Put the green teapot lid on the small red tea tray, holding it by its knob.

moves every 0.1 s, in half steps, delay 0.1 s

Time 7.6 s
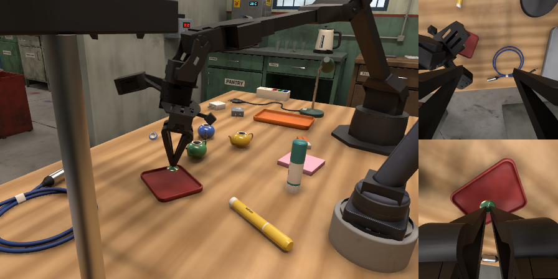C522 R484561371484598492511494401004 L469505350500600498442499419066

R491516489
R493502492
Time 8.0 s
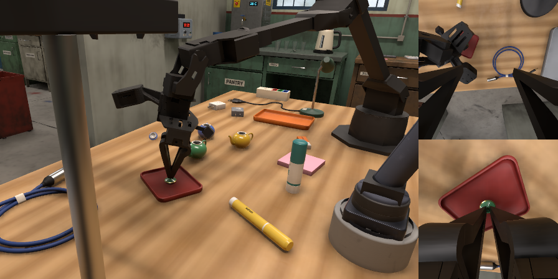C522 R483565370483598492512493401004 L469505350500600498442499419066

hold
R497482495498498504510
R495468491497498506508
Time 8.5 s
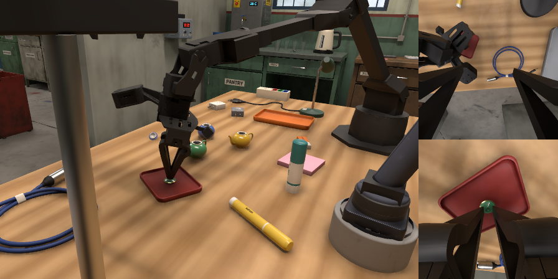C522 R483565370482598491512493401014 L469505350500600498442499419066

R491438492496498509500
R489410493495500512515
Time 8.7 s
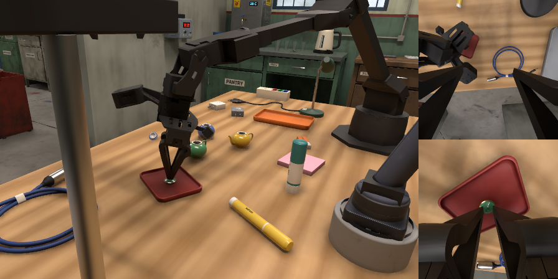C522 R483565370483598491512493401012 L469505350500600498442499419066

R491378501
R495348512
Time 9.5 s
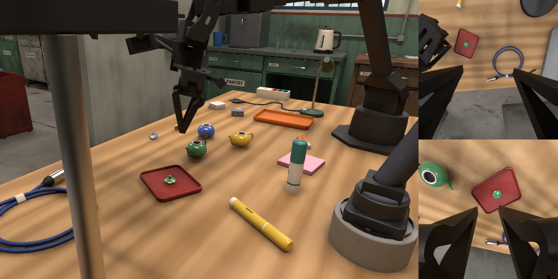C522 R488544378482598491512493401027 L469505350500600498442499419066

hold
R499450503
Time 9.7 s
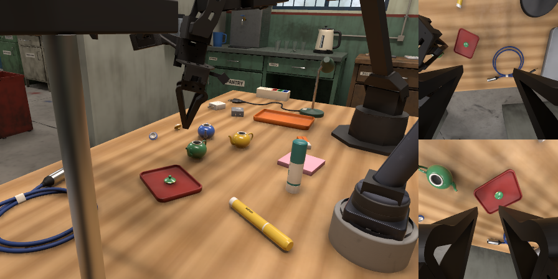C522 R489543379483598491512493401027 L469505350500600498442499419066

hold
hold
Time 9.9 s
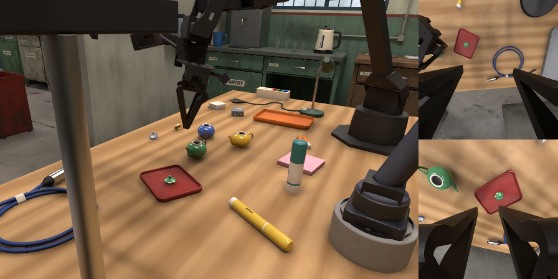C522 R489543379483598491512493401027 L469505350500600498442499419066

hold
hold
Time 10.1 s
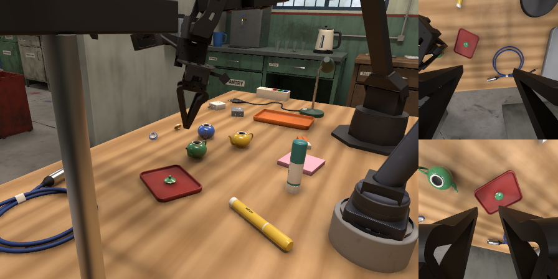C522 R489543379483598491512493401027 L469505350500600498442499419066

hold
hold
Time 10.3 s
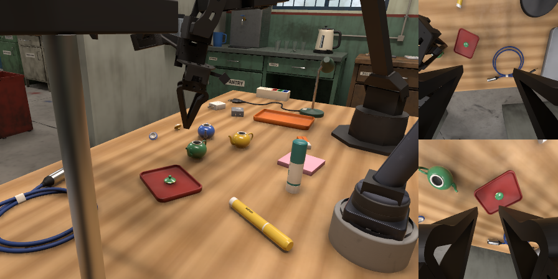C522 R489543379483598491512493401027 L469505350500600498442499419066

hold
hold
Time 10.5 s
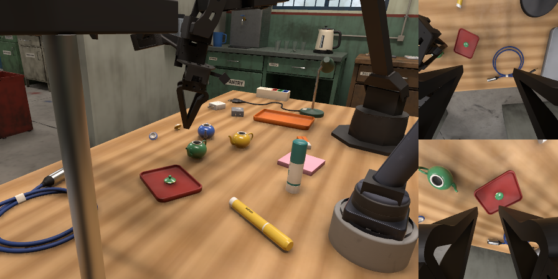C522 R489543379483598491512493401027 L469505350500600498442499419066

done
